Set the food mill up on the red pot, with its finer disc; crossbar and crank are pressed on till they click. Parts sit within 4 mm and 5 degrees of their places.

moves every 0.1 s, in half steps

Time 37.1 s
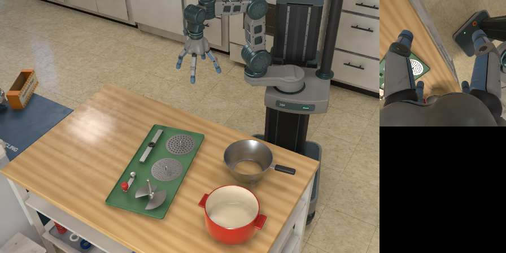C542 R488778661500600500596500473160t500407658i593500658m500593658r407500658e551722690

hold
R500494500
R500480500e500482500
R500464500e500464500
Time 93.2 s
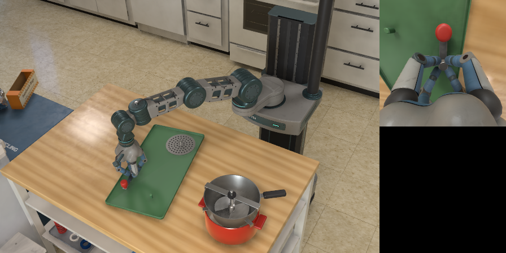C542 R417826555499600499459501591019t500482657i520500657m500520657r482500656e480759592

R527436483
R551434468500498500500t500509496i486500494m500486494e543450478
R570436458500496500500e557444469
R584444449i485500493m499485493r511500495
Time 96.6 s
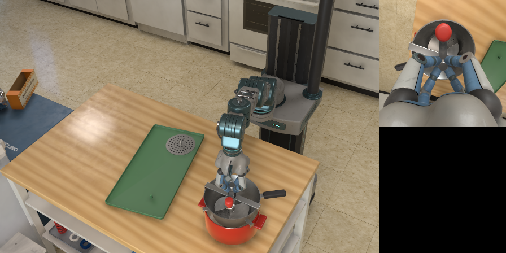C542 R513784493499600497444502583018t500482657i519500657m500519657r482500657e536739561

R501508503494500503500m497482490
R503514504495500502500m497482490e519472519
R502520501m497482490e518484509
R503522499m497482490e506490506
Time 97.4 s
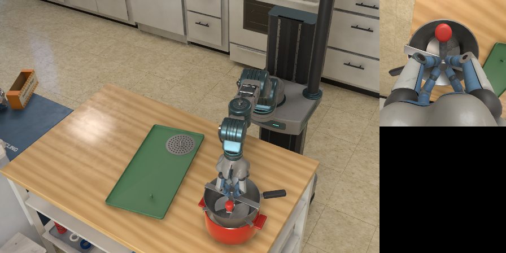C542 R514790494498600494444504583018t500483657i519500657m500519657r482500656e538732565

R499502502t499512494m497482491
R500496500m497481490
R500492500t499512494m497481490
R500488500t499512494m497481490
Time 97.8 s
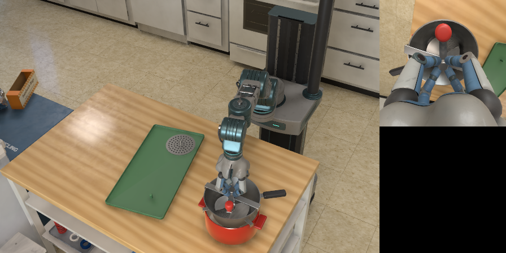C542 R514789494498600494444504583018t500483657i519500657m500519657r482500657e538733565

R499490502t499512494m497481490r513500494
R500494500t499512494m497481490
Rt499512494m497481490
Rt499512494m497481490
Rt499512494m496481490
Rt499512494m496481490
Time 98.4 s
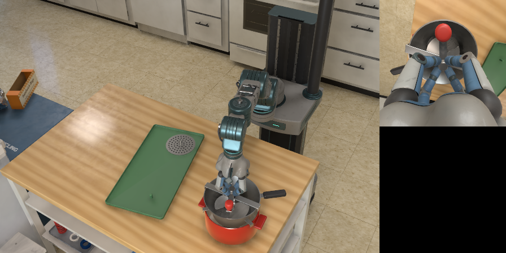C542 R514788494498600494444504583018t500483657i519500657m500519657r482500657e538733565

Rt499512494m496481490
Rt499512494i483500491m496481490
Rt499512494m496481490
R499502502t499512494m496481490
R499506502t499512493m496481490
R499508502t499512493m496481490
Rt499512494m496481490
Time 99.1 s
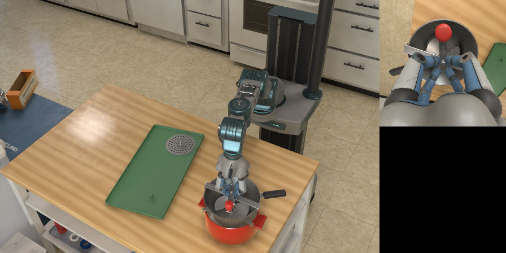C542 R513789494498600494444504583018t500483657i519500657m500519657r482500657e538732565

Rt499512494m496481490
Rt499512494m496481490
Rt499512494m496481490
Rt499512494m496481490
Rt499512494m496481490
Rt500506497i491500496m498490495r507500497
Rt500501500i499500500m500501500r499500500
Rt500498500i502500500m500502500r498500500
R500498500t500496500i504500500m500504500r496500500
R500496500t500489500i510500500m500510500r490500500
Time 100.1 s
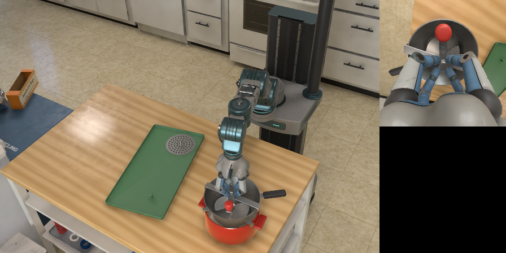C542 R513789494498600494444504583023t500480657i522500657m500522657r479500657e538732565

R500496500t500477500i522500500m500522500r478500500
R500486500t500479500i521500500r479500500
R500470500t500486500i514500500r485500500e509508491
R501456503e514510487
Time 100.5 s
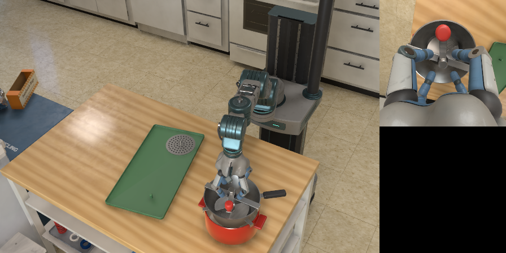C542 R513786494498600494444504583066t500457657i542500658m500542657r458500657e538733564

R505452507m500502500e507510490
R507454524e509486509
R512462550503500499500e520456540
R524472574505500498500e532432567
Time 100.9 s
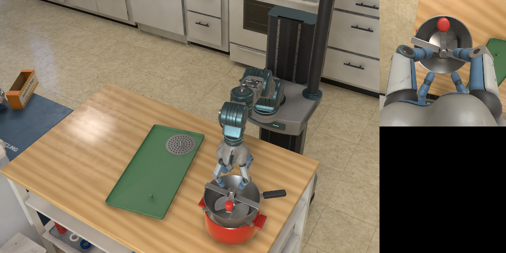C542 R515776499498600495444503583069t500456657i544500658m500544657r456500657e542730567

R531484591505500498500
R531494596505500498500
R527498589505500498500e525456581
R522500569505500498500e517472561
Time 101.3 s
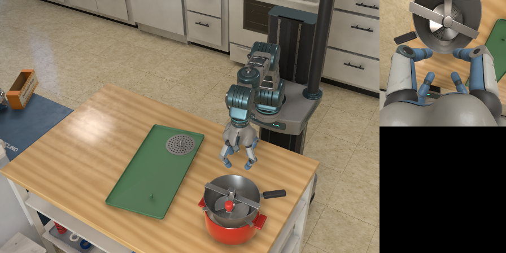C542 R522774518499600498444501583069t500456657i544500658m500544657r456500657e549716586

R514500546e513484536
R509500525504500497500e509492518
hold
hold
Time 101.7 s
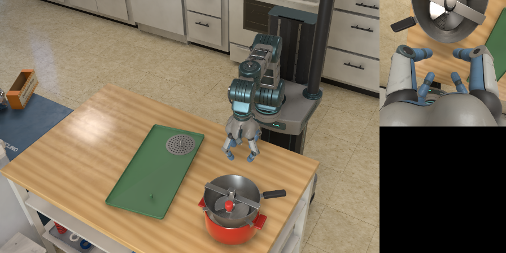C542 R524774525500600500444500583069t500456657i544500658m500544657r456500657e552714591

hold
R500500500
hold
hold
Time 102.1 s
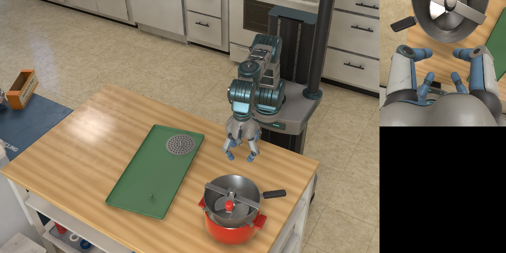C542 R524774525500600500444500583069t500456657i544500658m500544657r456500657e551714591

hold
hold
hold
hold
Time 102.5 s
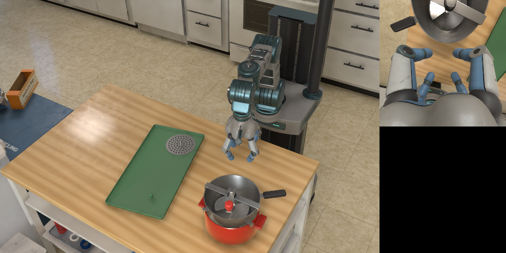C542 R524774525500600500444500583069t500456657i544500658m500544657r456500657e551714591

hold
hold
hold
hold
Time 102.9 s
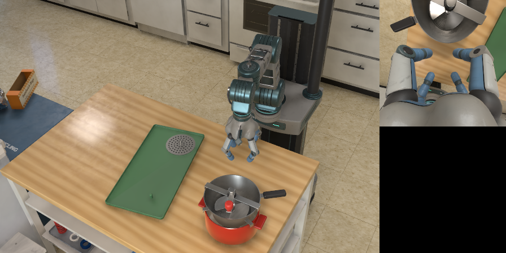C542 R524774525500600500444500583069t500456657i544500658m500544657r456500657e551714591

done
